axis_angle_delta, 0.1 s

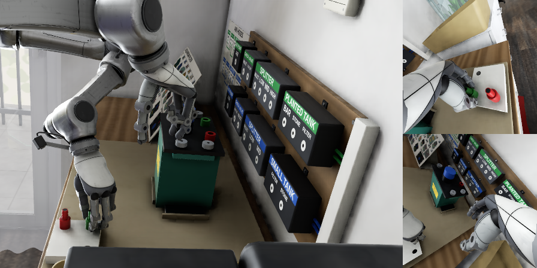R 572 -268 316, -7 -6 -100, 82 57 -9, 66, tips 12 10 134, 26 91 135, 7 92 135, -11 43 71. L 447 -185 54, 0 0 -100, -58 82 0, 28, tips 15 -29 134, 25 -72 135, 6 -74 135, -11 -43 71. Base. Camera 516 -941 623, 18 90 -40, 98 -13 14

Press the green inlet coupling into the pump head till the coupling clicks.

right position: 0.0 0.0 0.0; gripper: 6.6; thumb: 0.0 0.0 0.0; index: 0.0 0.0 0.0; middle: 0.0 0.0 0.0; ring: 0.0 0.0 -0.1
left position: 0.0 0.0 0.0; gripper: 2.0; thumb: 0.1 -0.4 0.0; index: 0.0 0.5 0.0; middle: 0.0 0.5 0.0; ring: 0.0 0.0 0.0
base: 0.0 0.0 0.0
